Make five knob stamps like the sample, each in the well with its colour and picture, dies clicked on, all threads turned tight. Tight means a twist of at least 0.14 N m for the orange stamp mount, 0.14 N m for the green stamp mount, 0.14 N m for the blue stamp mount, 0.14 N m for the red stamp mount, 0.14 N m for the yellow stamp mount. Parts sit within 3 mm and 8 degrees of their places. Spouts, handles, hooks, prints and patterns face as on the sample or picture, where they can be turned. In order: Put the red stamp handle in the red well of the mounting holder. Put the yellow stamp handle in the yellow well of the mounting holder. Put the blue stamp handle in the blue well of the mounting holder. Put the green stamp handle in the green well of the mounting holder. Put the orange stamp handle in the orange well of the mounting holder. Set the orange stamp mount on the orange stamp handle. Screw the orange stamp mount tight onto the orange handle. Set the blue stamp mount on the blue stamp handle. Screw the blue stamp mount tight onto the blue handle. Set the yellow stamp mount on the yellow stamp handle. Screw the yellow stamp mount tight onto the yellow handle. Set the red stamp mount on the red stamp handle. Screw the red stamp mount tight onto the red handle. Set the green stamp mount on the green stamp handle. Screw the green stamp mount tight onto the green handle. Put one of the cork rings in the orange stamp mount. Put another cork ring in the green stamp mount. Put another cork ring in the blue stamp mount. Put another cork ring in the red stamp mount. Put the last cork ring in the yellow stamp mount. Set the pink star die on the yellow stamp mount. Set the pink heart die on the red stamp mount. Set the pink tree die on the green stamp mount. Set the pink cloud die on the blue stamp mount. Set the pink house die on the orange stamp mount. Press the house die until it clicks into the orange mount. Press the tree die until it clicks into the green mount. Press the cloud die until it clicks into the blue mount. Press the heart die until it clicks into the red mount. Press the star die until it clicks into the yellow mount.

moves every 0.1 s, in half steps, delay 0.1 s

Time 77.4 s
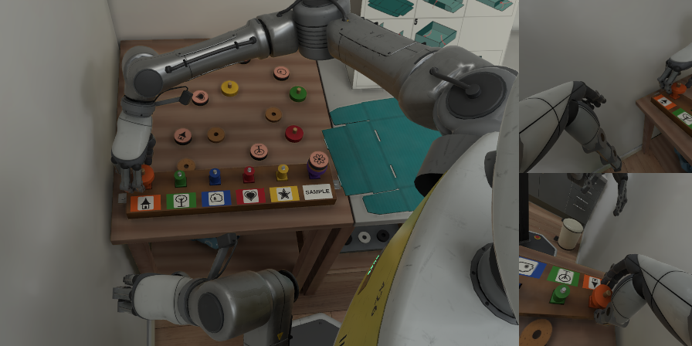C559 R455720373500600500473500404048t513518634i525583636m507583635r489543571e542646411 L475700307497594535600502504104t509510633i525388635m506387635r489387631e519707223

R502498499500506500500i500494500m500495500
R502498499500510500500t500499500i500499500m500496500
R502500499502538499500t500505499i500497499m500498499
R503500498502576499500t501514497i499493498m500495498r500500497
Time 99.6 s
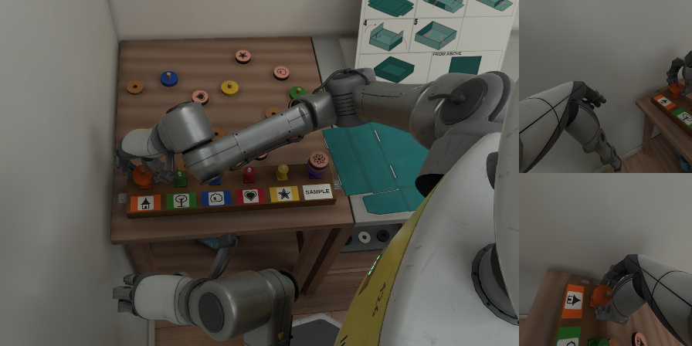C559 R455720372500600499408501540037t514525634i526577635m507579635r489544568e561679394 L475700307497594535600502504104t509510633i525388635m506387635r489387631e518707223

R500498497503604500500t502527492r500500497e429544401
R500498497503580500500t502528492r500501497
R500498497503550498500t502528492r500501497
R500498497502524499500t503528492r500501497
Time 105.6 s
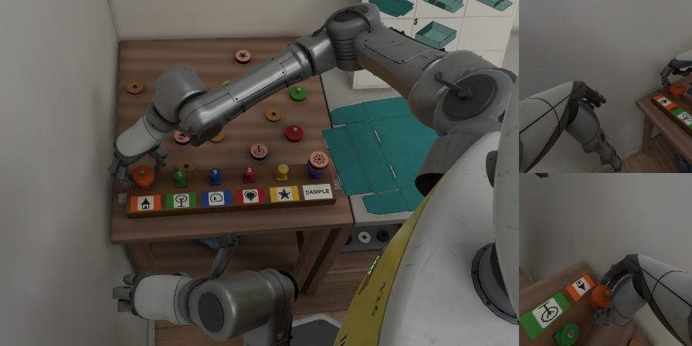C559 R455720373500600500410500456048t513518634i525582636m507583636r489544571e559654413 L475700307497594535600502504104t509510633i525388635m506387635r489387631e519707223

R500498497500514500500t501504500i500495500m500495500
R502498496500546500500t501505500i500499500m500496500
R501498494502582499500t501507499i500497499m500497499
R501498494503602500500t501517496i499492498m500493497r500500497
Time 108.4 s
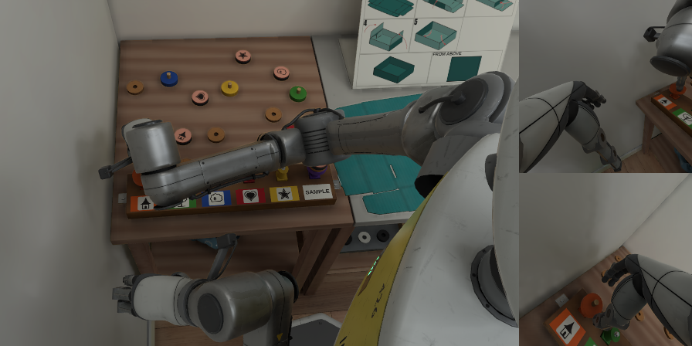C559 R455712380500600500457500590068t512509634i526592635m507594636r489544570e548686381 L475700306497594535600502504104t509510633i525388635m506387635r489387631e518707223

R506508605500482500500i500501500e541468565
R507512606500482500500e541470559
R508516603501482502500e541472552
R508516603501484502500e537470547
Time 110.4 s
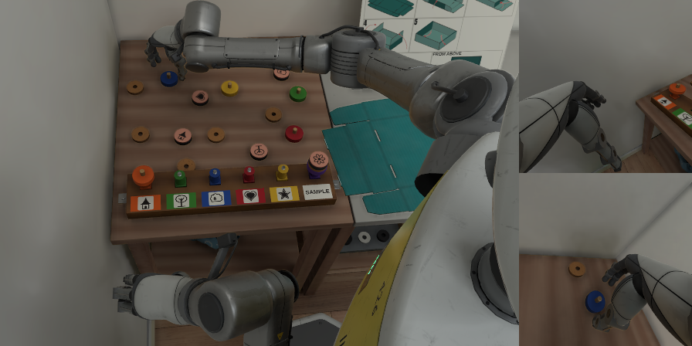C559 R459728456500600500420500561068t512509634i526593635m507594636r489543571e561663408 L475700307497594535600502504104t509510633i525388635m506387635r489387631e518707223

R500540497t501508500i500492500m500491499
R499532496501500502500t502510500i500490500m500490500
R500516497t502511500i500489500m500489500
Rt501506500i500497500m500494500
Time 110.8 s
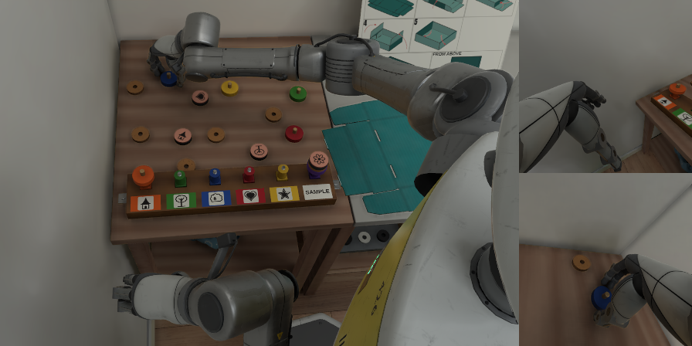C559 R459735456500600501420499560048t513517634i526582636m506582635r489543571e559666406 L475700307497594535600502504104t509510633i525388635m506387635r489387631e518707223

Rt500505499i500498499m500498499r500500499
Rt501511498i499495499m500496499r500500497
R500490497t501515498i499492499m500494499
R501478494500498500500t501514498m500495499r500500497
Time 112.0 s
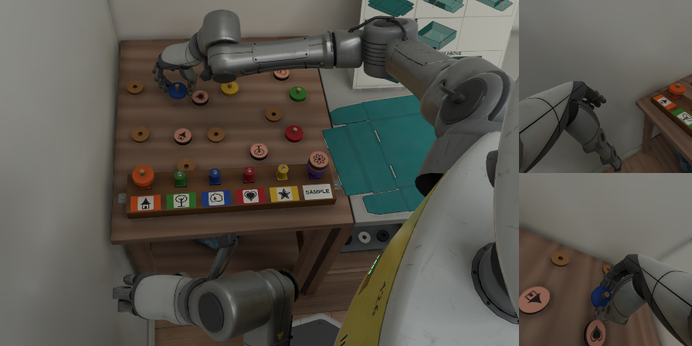C559 R468724435500600502403499524039t514523634i525578635m506578635r489545562e577659413 L475700307497594535600502504104t509510633i525388635m506387635r489387631e518707223

R535476419497460500500t500514497e536466517
R535474419497462500500t500514497r500502499
R537474417499462498500t500514497
R537474417499460498500t500514497m500494499
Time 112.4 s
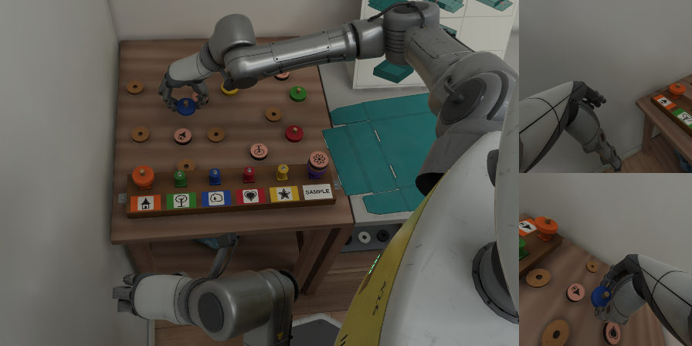C559 R475719419499600502400499498039t514523634i525578635m506578635r489546560e586652417 L475700307497594535600502504104t509510633i525388635m506387635r489387631e518707223

R535474419499460498500t500514497
R535476419498462497500t500513497
R535476419498462497500t500513497
R535474419497462500500t500513497
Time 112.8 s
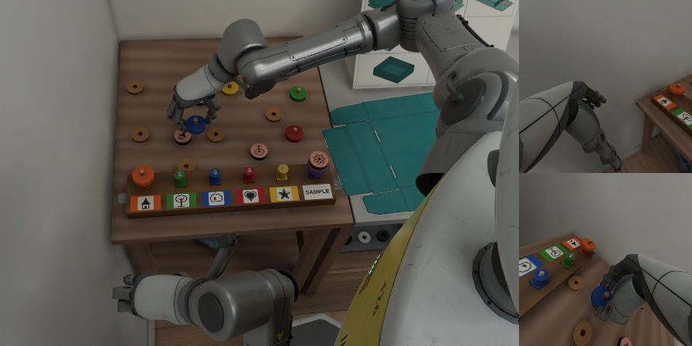C559 R483714401500600501405500467039t514523634i525578635m507578635r489547560e591644420 L475700307497594535600502504104t509510633i525388635m506387635r489387631e518707223

R537474417497460500500t500513497
R535476419499460498500t500513497
R535480424499462498500t500513497
R529484431499462498500t500513497
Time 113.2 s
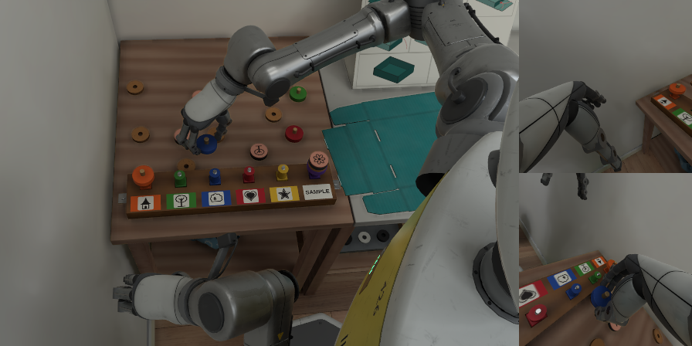C559 R490710385499600501418500443039t514523634i525578635m507578635r489547560e592639422 L475700307497594535600502504104t509510633i525388635m506387635r489387631e518707223

R523492446499462498500t500513497
R517500461499462498500t500513497
R508502478499476498500t500513497
R503500490t500513498
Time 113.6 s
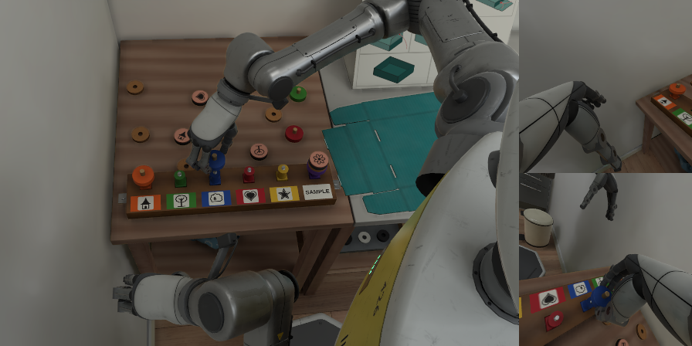C559 R494709377500600501433500426039t514523633i525578635m507578635r489547560e590637422 L475700307497594535600502504104t509510633i525388635m506387635r489387631e518707223

Rt500513498
Rt499513498
R500500497t499513497
R500518497t499513497
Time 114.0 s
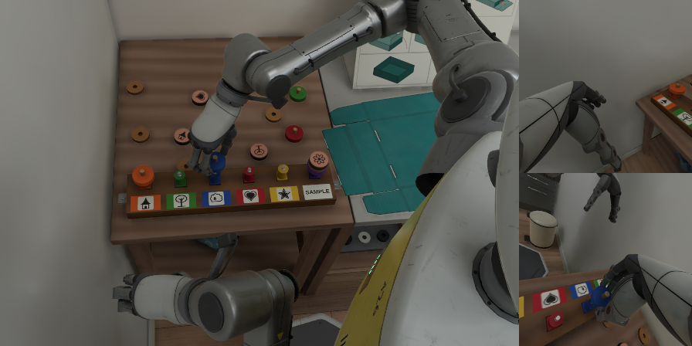C559 R494709377500600500434500425039t514523634i525578635m506578635r489547560e589637423 L475700307497594535600502504104t509510633i525388635m506387635r489387631e518707223

R500536497t499514497
R500536497t499513497i500493498
R500524497t499513497
R502518499t499513498
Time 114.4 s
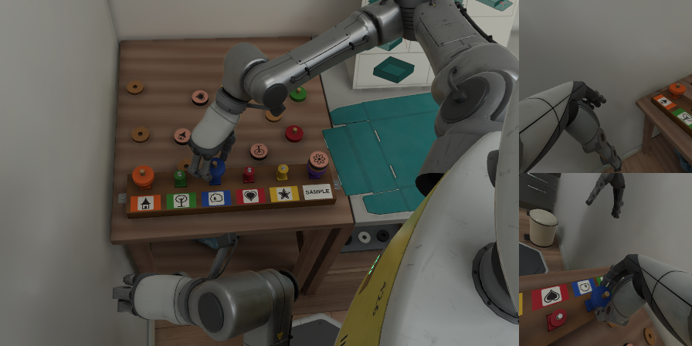C559 R493716377500600500434500425039t514523634i526577635m507578635r489547560e588641421 L475700307497594535600502504104t509510633i525388635m506387635r489387631e518707223

R502514499t499513498
R500508497t499513498
Rt499514497
Rt499514497i499494499
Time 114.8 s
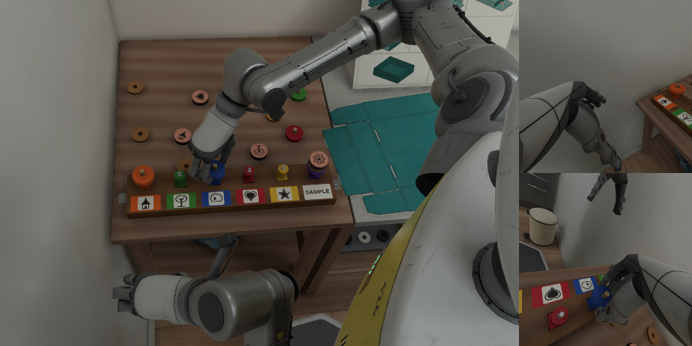C559 R493718377500600500434500425039t514522634i526577635m507577635r489547560e588642421 L475700307497594535600502504104t509510633i525388635m506387635r489387631e518707223

Rt499514497
R503500498500506500500t500516497i499493499m500493498
R503502498500540500500t500520495i499490498m500491497
R502502496500578500500t500521495
R503502495501600502500t500521495i498489498m500490497e574614436
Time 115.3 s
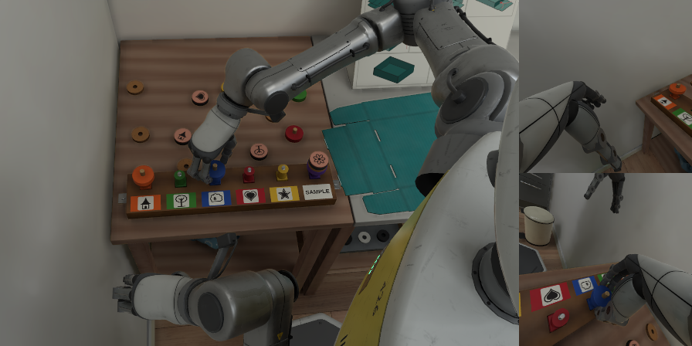C559 R493718377501600500421501438038t514523634i526577635m507577635r489547560e594647418 L475700307497594535600502504104t509510633i525388635m506387635r489387631e518707223

R503502495501606502500t500521495
R502502496501610502500t500521495
R500502497501610502500t500521495
R500502497503608500500t500521495
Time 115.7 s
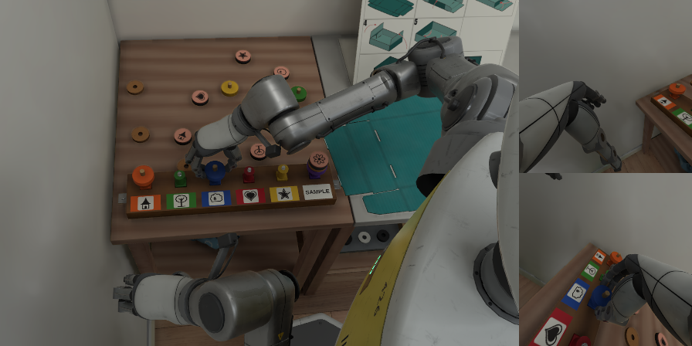C559 R493719377500600499400500498038t514523634i526577635m507577635r489547560e602668405 L475699307497594535600502504104t509510633i525388635m506387635r489387631e518707223

R500502497503608500500t500521495
R500500497503608500500t500521495
R499500496502602499500t500521495e420578392
R499500496503576498500t500521495
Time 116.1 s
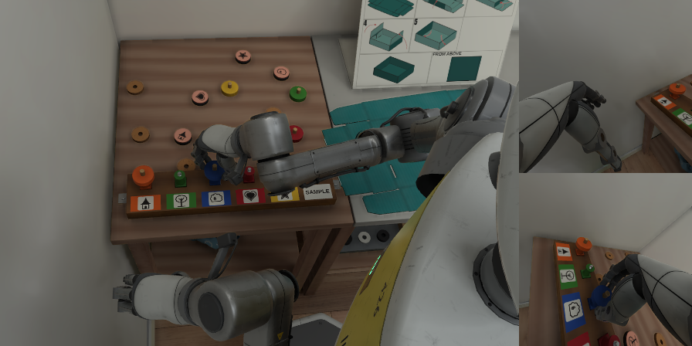C559 R493719377499600499426500568037t514523634i526577635m507577635r489547560e595692381 L475700307497594535600502504104t509510633i525388635m506387635r489387631e518707223

R501500494503548498500t500521495
R502500496502522499500t500521495
R502500496502508499500t500521495
R502500499t500521495
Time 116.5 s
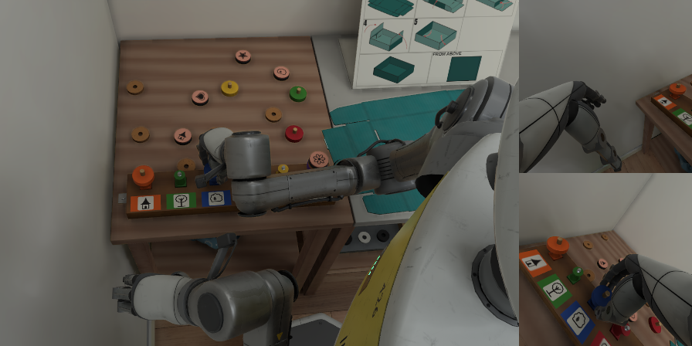C559 R493719377499600500458500591037t514524634i526577635m507577635r489547560e586699369 L475700307497594535600502504104t509510633i525388635m506387635r489387631e518707223

Rt500520495
Rt500516497i499491498m500492498
R500500497500498500500t500505499i500497499m500497499
R500500497500488500500t500499500i500501500m500501500
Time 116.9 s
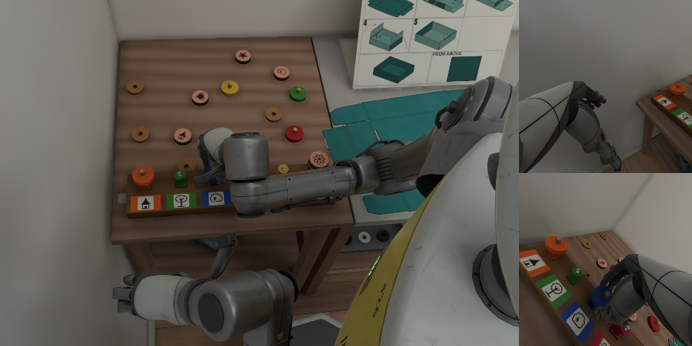C559 R493719377500600501457499591038t514523634i526577635m507577635r489547560e585699369 L475700307497594535600502504104t509510633i525388635m506387635r489387631e518707223

R502500499500450500500
R503500500500410500500i500501500m500501500e574438600
R504498499500388500500t500499500i500501500m500501500
R504498499497382500500t500498500i500503500m500503500
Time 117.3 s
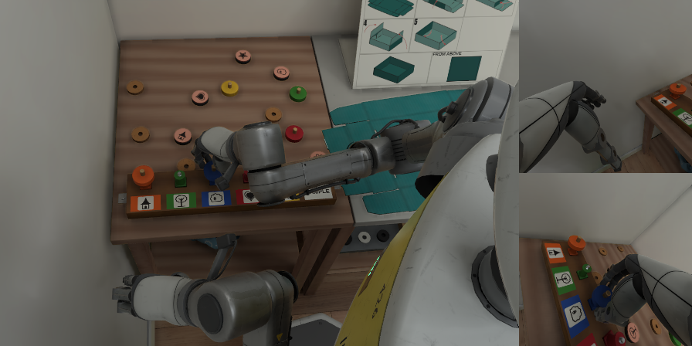C559 R493719377500600501417500556042t514521634i526579635m507580635r489547560e597688385 L475700307497594535600502504104t509510633i525388635m506387635r489387631e518707223

R503496498497382500500t500497500m500503500
R503496498498384501500t500498500i500503500r500499501
R502494499497384502500r500498505
R501494502496384501500m500501500r500497507
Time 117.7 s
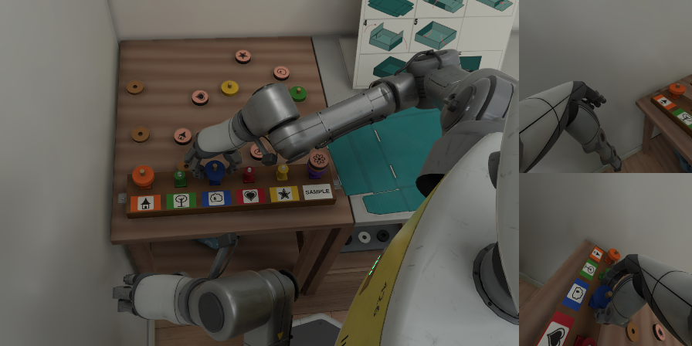C559 R494720376501600502401501487047t513519634i526582635m507582635r489546561e602669404 L475700307497594535600502504104t509510633i525388635m506387635r489387631e518707223

R501494504497388500500r500497507
R499494506497394500500r500499506
R500494503497394500500e403434528
R499492498497388500500
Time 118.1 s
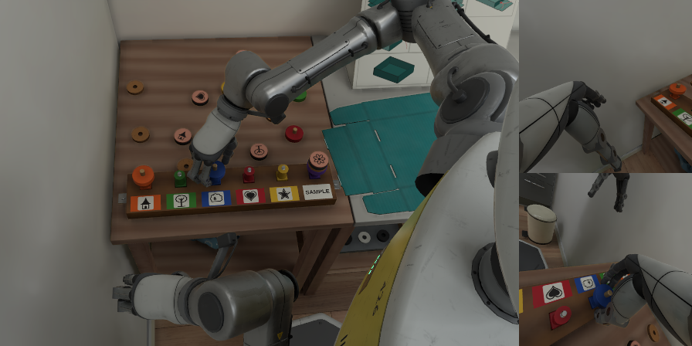C559 R494720378500600502447501415048t513519634i526583635m507583635r489543570e583638422 L475700307497594535600502504104t509510633i525388635m506387635r489387631e518707223

R499492496496384498500r500500501
R498492497498382497500
R498494497500382497500
R498496497500382497500
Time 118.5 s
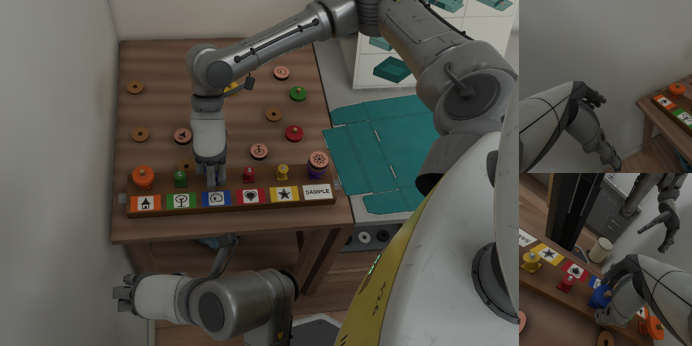C559 R493719378499600500526500404048t513519634i526583635m507583635r489543571e563640420 L475700307497594535600502504104t509510633i525388635m506387635r489387631e518707223

R499496496500382497500
R499496496502382499500e404498469
R498496497503384498500
R498496497503386498500e418476473
